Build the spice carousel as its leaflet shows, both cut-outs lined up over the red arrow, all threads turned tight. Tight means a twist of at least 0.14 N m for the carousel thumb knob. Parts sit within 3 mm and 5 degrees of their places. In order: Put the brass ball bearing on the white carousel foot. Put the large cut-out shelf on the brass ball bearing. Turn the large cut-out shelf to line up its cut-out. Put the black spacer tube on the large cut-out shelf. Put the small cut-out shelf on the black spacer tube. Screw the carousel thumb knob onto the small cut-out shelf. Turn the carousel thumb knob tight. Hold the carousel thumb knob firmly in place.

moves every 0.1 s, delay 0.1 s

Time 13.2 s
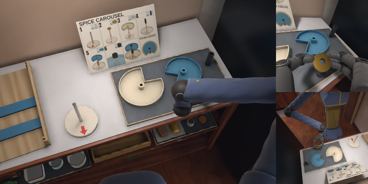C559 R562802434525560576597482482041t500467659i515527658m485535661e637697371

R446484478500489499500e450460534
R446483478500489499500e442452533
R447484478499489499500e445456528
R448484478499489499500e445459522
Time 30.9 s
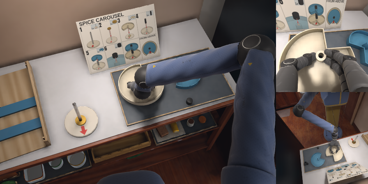C559 R508812449501577564600493507022t500472676i515516678m485516678e596678391

hold
R496490497
R492482494
R484474489
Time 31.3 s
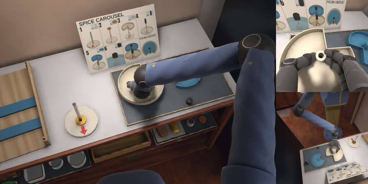C559 R507808448501577564600493506021t500472676i515516678m485516678e596676391

R478470484e484486504
R470466480e475482505
R466464478e470481505
R462465475499499499500e468480504
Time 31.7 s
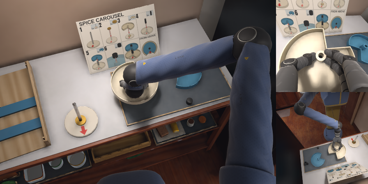C559 R496795441500576564600494507021t500472676i515516678m485516678e587668393

R462465474
R462465474500499499500
R461466473500499499500
R460467472499498499500e457470499
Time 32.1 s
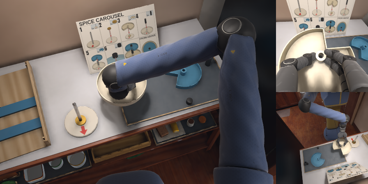C559 R480782431500577564599493509021t500472676i515516678m485516678e572660394

R460467473e450455494
R460467473499499500500e444446488
R459468472499499499500e449456487
R459469472499498499500e451459484
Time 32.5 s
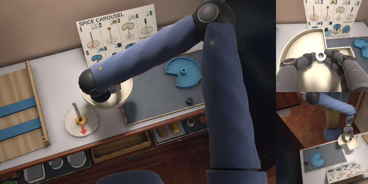C559 R464769420499577563599493511021t500472676i515516678m485516678e549640390

R459472472e452462481
R459474472500499500500e453468480
R456478470499499500500e449468476
R456487470e448478477
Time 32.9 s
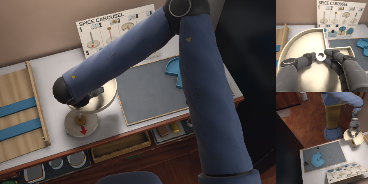C559 R446759409497578563599493513021t500472676i515516678m485516678e528624381

R458498471499499500500e455495484
R468513477
R480522486500499500500
R491523493
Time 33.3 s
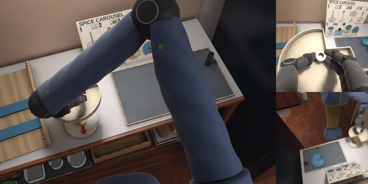C559 R432763400497578562599492514021t500472676i515516678m485516678e511626376

R497517496
R499508498
hold
hold
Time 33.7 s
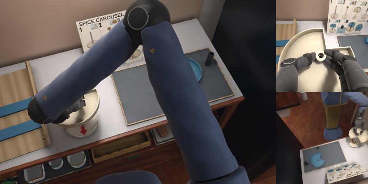C559 R431768400497578562599492514021t500472676i515516678m485516678e509630377

hold
hold
hold
R501499499
hold
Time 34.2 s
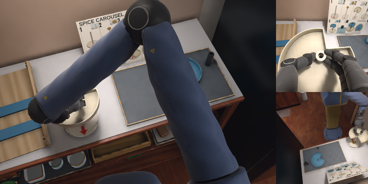C559 R431768400497578562599493514021t500472676i515516678m485516678e509630377

hold
hold
R500503501
R501508504
R501511503499500500500
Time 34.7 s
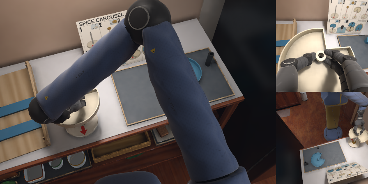C559 R432769400497578562599492514021t500472676i515516678m485516678e509632377

R500512500
R499510498500500500500
R499507498
R500503498i500484494m500482492
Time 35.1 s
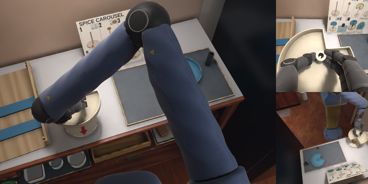C559 R432774401497578562599492514021t500472676i515516678m485516678e508635378

hold
hold
hold
R500503499
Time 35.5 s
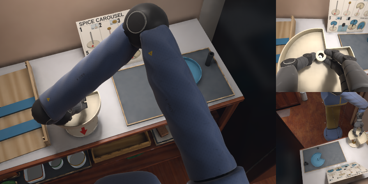C559 R432775401497578562599492514021t500472676i515516678m485516678e508636378

R500508499
R500515499499501499500
R500519499
R500524498e492519502
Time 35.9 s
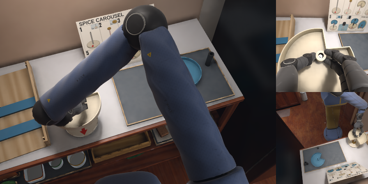C559 R432779401498579562599492514021t500472676i515516678m485516678e507638379

R500528498
R500532498
R500534498e501540510
R500535498e506550513
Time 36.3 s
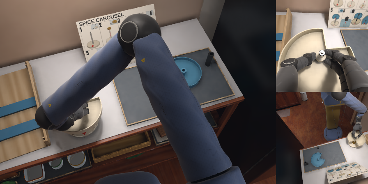C559 R432791401498579561599492513021t500472676i515516678m485516678e503647380

R500535499
R500532499
R500527498e503534505
R500522498e511538508
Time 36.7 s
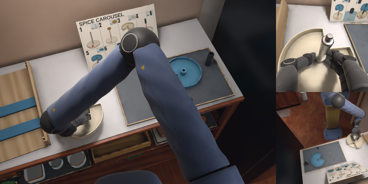C559 R432806401498579561599491513021t500472676i515516678m485516678e504664383

R500518499e510532507
R500513499
R500508498
R499503498
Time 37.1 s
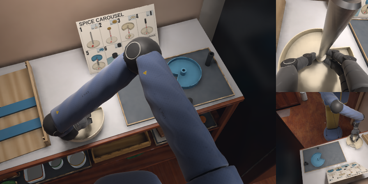C559 R432815401498579561599491514021t500472676i515516678m485516678e506676385

hold
R500502498
hold
Rt500516495i500488496m500486495
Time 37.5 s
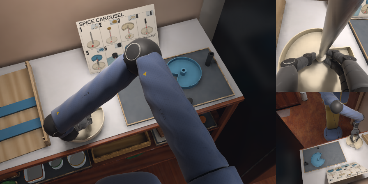C559 R432815401498579562599492514021t500472676i515516678m485516678e506676385

R500500499t500506499i500496499m500495499
R500498499t500499500i500501500m500501500
R500494499t500498500i500502500m500502500
R500490499t500497500i500503500m500503500
R500483499t500497500i500504500m500504500
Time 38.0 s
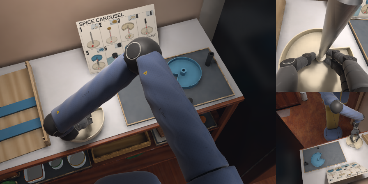C559 R432814401498579561599492514026t500469676i515518678m485518678e507675385

R500479499t500493500i500513500m500513500
R500480499t500495500i500512500
R500485499t500498500
R499492499t500503500
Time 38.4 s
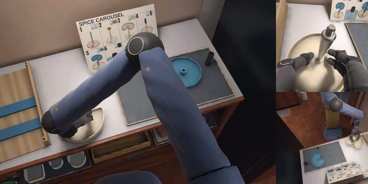C559 R433806401498579561599492514044t500463676i515530678m485530678e508669386

Rt500504500
hold
hold
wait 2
R501497492
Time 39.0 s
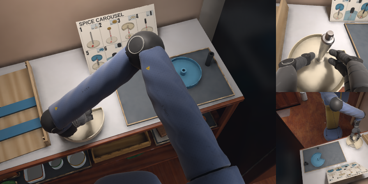C559 R432806401498579561599492514042t500467676i515531678m485531678e508669385

R502495484
R503493477501499500500
R506494473501498501500
R513501469501492502500
